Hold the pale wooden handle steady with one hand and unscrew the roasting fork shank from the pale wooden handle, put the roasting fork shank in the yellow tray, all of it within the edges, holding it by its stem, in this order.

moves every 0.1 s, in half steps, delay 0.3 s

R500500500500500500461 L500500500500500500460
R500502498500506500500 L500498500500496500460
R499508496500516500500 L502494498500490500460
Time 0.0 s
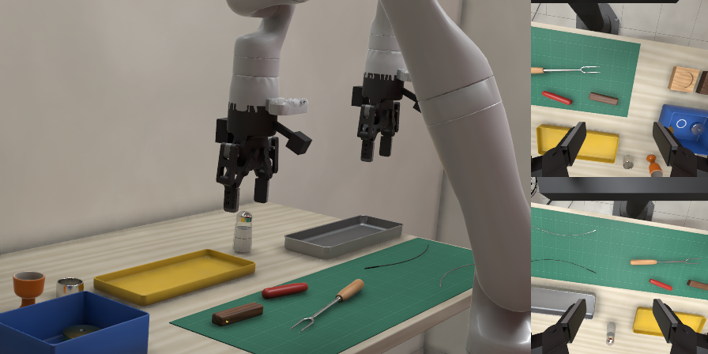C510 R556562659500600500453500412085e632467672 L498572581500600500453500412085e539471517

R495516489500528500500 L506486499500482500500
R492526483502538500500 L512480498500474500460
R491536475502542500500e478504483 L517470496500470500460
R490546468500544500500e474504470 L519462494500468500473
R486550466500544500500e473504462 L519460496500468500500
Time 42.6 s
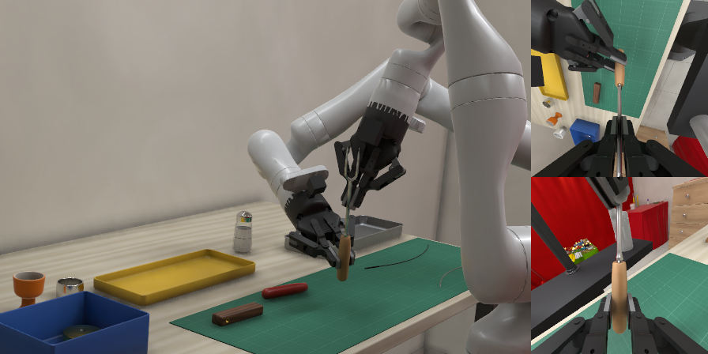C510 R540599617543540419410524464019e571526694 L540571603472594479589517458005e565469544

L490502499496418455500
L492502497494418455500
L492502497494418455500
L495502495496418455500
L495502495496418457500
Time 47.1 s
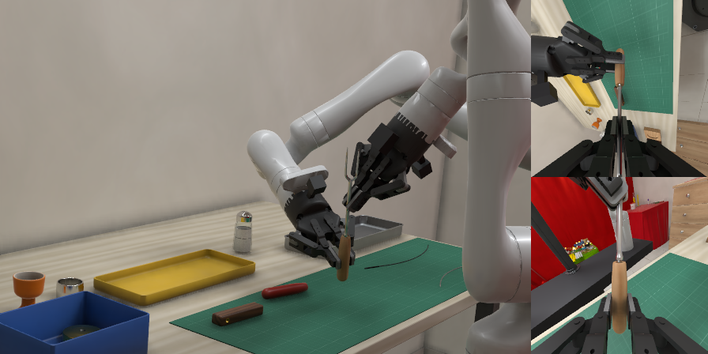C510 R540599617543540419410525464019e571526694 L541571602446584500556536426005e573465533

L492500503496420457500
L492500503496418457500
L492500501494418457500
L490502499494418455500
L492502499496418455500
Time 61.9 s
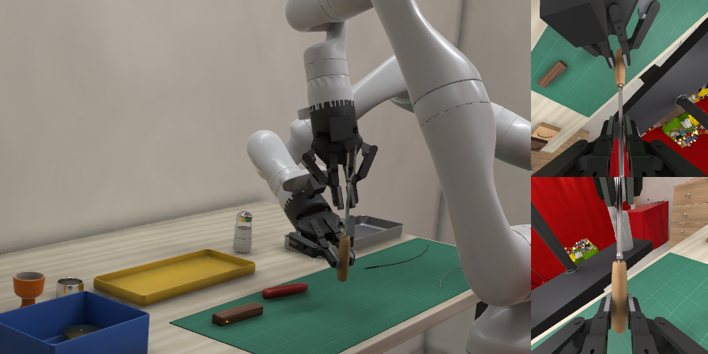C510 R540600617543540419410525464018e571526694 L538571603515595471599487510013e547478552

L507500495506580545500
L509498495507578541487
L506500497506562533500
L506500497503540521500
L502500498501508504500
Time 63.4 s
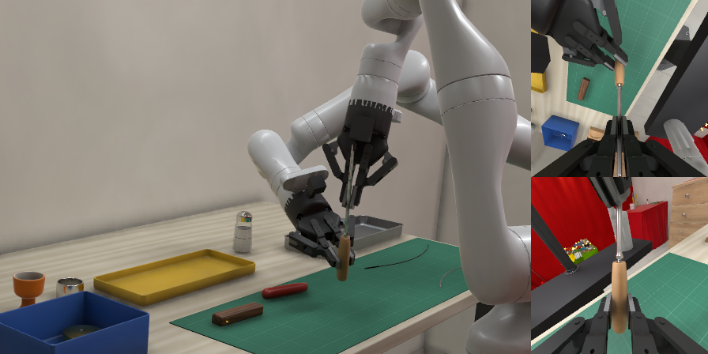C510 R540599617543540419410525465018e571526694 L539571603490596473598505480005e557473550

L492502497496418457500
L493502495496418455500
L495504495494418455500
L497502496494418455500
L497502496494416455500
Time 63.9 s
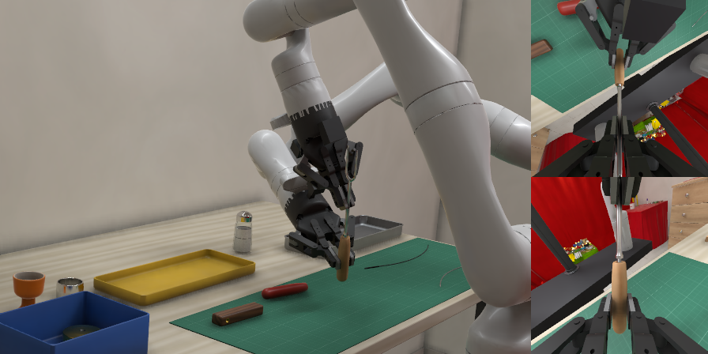C510 R540600617543540419410525465018e571526694 L537571603547586483578467553005e538481551

L497502494496416455500
L499502494496418455500
L501502494494420457500
L501502494493422459500
L501502494495426461500
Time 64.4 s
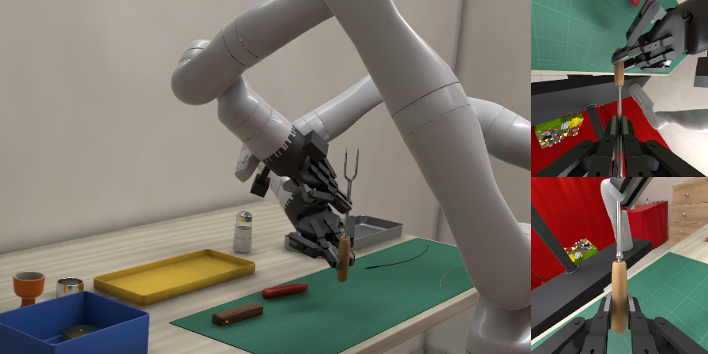C510 R540600617543540419410525465018e571526694 L537572601574559531501453588005e527481535

L501502494495430463510
L501502496496444469507e515486464
L501502496497462479500e509492475
L498500498499492496500
L498500502500522512500
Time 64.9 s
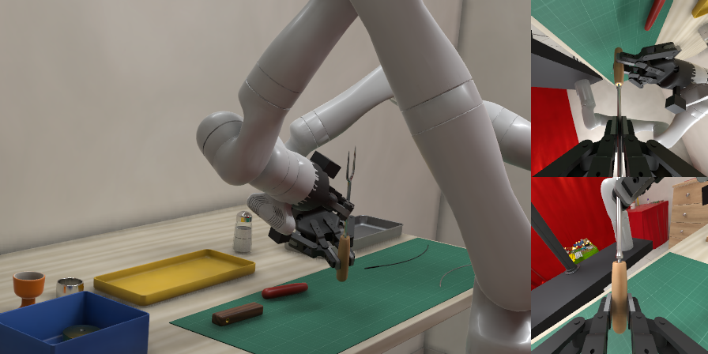C510 R540600617543540419410525464018e571526694 L537573600552536577428471562005e530476521

L497498504501548524500e486512532
L499498506504564533500e482516544
L497498506503572537500
L499498508505578539500
L499498508505580541500
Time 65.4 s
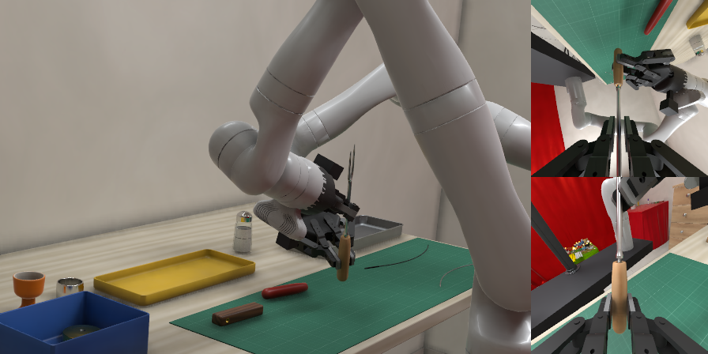C510 R540599617543540419410525464018e571526694 L537573600553536577429470563013e530476521

L501500508504582543500
L503498506504584545500
L503496506504584545500
L505496507504584545500
L505498507504584545500
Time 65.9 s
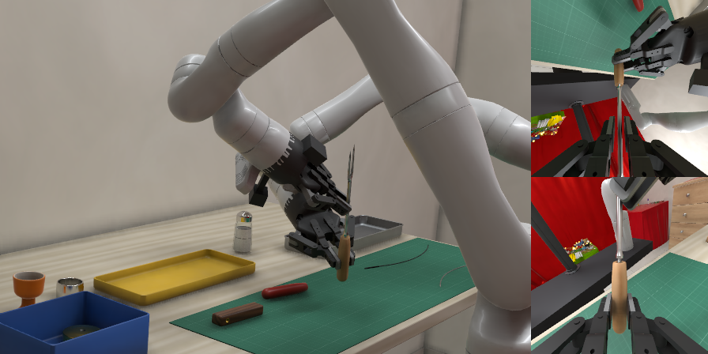C510 R540600617543540419410525464018e571526694 L536572601575559531501452588013e527481535

L507498507506584545500
L507498505506582545500
L507496505504582547500
L506498503504582547500
L508496501506582547500
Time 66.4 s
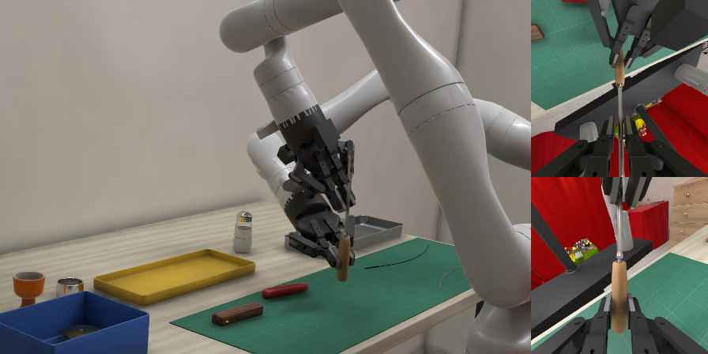C510 R540600617543540419410525464018e571526694 L537571602549586484578466552013e536481550

L508498501506584547500
L508498501506586547500
L506498497506584547500
L506496497506582545500
L506498497506578543487
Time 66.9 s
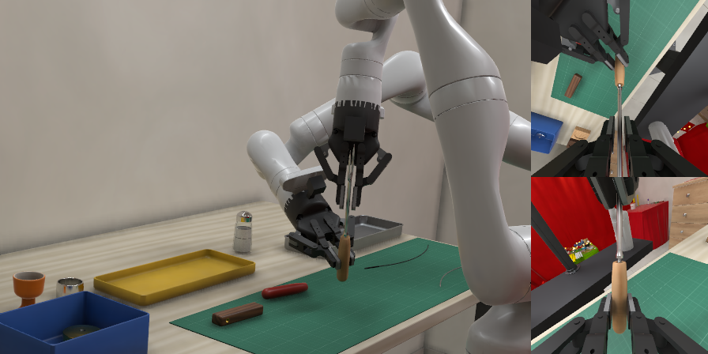C510 R540600617543540419410525464018e571526694 L539571603490596473598504479013e556473550

L506500497506560533500
L506498497503540521500
L500498500501508504500
L500498502500478488500
L496498503495450473500
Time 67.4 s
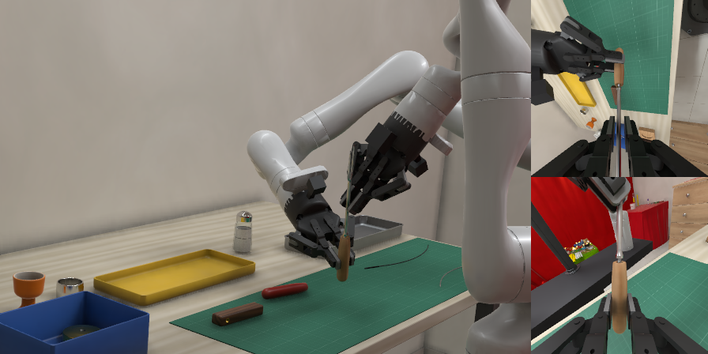C510 R540600617543540419410525464018e571526694 L541572602445583501554537424013e571466535

L493498505495430463500e451526564
L491500505495420459500e437532566
L492500503494418455500e434536560
L492500503494416455500e431538549
L490500501496416455500
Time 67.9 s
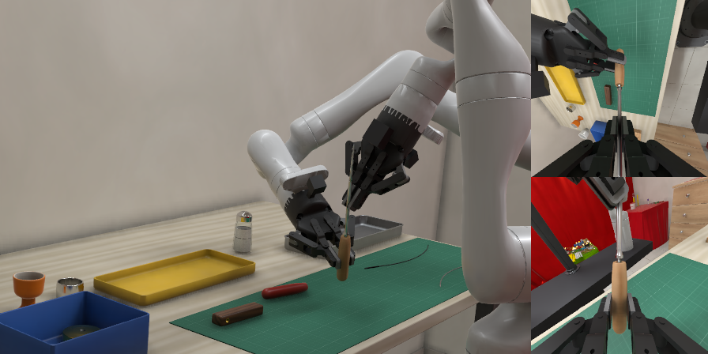C510 R540599617543540419410525464018e571526694 L540571603458590487576527441005e566468541

L492502499496418457500
L492502499494418457500
L492502499494418455500
L492502497496418455500
L493502495496418457500
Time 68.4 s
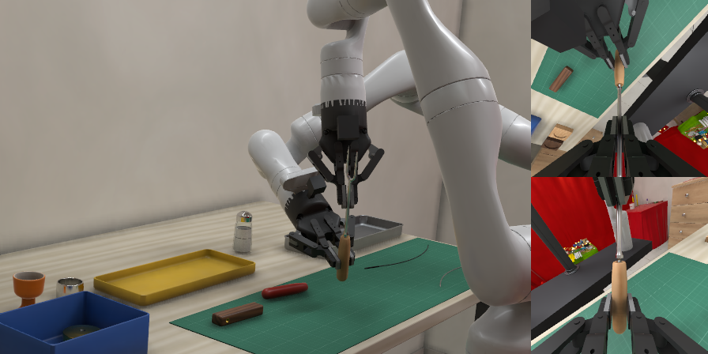C510 R540600617543540419410525465018e571526694 L538571603517594472598487514005e547477552

L495502495494420455500
L495502495494418455500
L497502494494416455500
L499500494496416455500
L499502494496418457500
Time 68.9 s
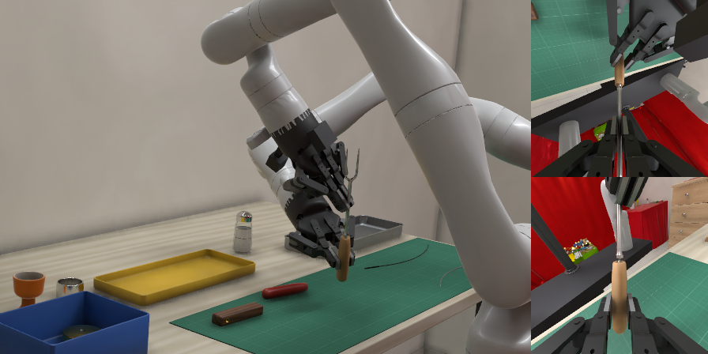C510 R540600617543540419410525465018e571526694 L537572602562578497557459571005e530482544

L499502494494422457500
L499502494493424459500
L501500496495426461500
L501500496495432463510e516484444
L501502496496448471507e511488451
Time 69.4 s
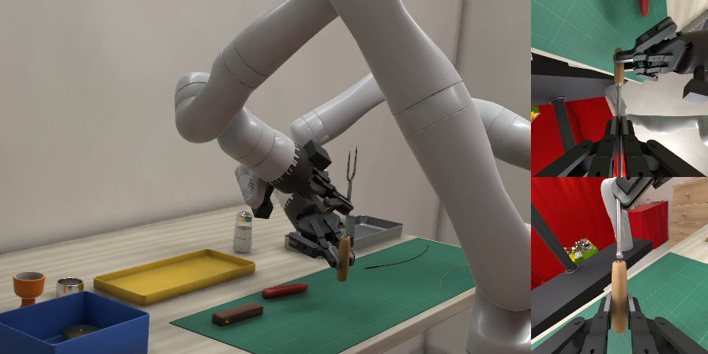C510 R540600617543540419410525464018e571526694 L537572600570547554464458583005e527479527

L501502496496464481500
L500500498497482490500
L500500498
L498500500500500500500
L500500500
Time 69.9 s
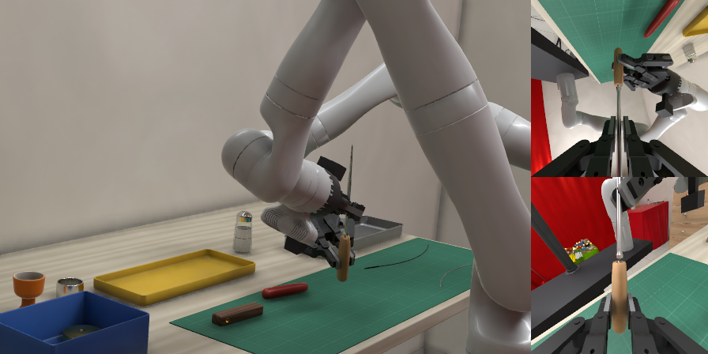C510 R540600617543539419410525464018e571526694 L537573600544533584418477552010e530475515

hold
hold
L500500500500502502500
L498500500501514508500
L498498502502530516500
L497498504503550525500e486512543
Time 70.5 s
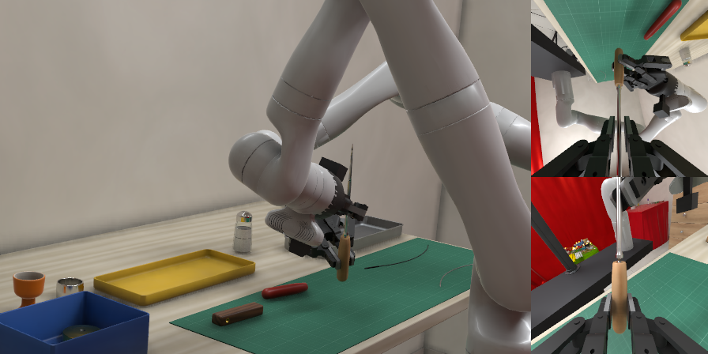C510 R540600617543540419410525464018e571526694 L537573599541532585415480548013e531475514

L499498506506564533500e482516556
L497500506505572537500
L499498506505576541500
L499498508505580541500
L503498508504582543500
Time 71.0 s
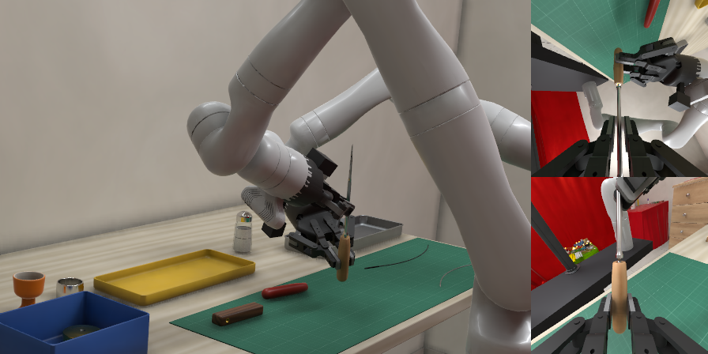C510 R540600617543540419410525464018e571526694 L537572600564541565447462576013e528477521

L503498508504584545500
L505496509504584545500
L503498508504584545500
L505498507504584545500
L507498505504582545500
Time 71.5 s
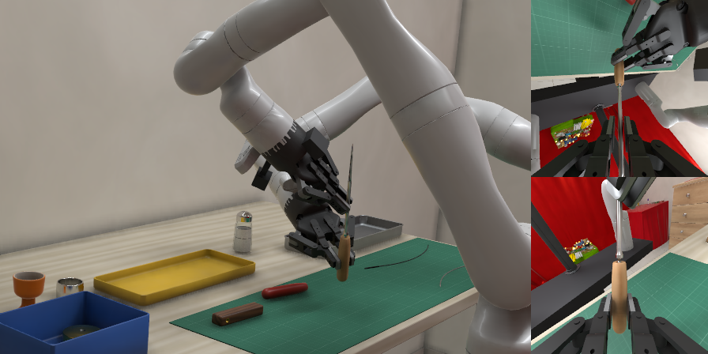C510 R540600617543540419410525464018e571526694 L536571602571569513530453583013e527482537

L509498505504582545500
L508498503506582545500
L508498501506582545500
L508496499504582545500
L510498499504584547500
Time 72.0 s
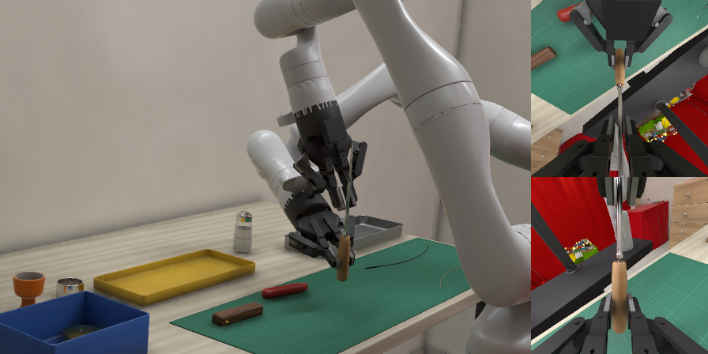C510 R540600617543540419410525464018e571526694 L538571603531592475592477531013e539481551

L508500499506584547500
L506500497506584545500
L506500497506580543500
L507498495507574541487
L507498495506560533500
